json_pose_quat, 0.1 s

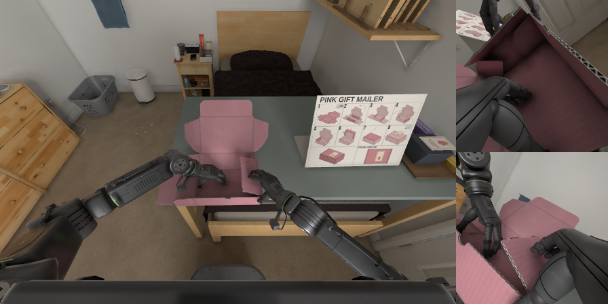R 397 -96 883, 34 41 -85, 82 31 48, 81, tips 13 -7 103, 17 82 106, 3 89 106, -10 90 102, -24 88 86. L 446 66 813, 1 -3 -100, -17 98 -3, 81, tips 13 10 102, 18 -89 104, 3 -90 105, -11 -91 102, -23 -88 86. Base. Head 0 52. Camera 124 0 1436, 62 0 -79, 0 -100 0
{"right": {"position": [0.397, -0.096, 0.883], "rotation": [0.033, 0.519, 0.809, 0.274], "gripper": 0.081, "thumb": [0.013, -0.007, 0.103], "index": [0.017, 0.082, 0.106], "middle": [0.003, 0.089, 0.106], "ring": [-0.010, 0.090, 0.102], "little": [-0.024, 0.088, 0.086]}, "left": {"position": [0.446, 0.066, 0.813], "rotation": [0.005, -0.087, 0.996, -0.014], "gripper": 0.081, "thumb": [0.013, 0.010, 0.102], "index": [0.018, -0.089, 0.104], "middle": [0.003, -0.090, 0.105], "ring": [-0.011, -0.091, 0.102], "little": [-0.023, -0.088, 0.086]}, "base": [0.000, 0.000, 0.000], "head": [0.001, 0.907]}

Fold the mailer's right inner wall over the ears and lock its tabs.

{"right": {"position": [0.398, -0.096, 0.882], "rotation": [0.032, 0.519, 0.810, 0.272], "gripper": 0.079, "thumb": [0.013, -0.006, 0.104], "index": [0.017, 0.080, 0.106]}, "left": {"position": [0.444, 0.068, 0.805], "rotation": [-0.001, -0.087, 0.996, -0.006], "gripper": 0.072, "thumb": [0.016, 0.006, 0.103], "index": [0.018, -0.090, 0.104], "middle": [0.004, -0.082, 0.107], "ring": [-0.011, -0.090, 0.102]}}
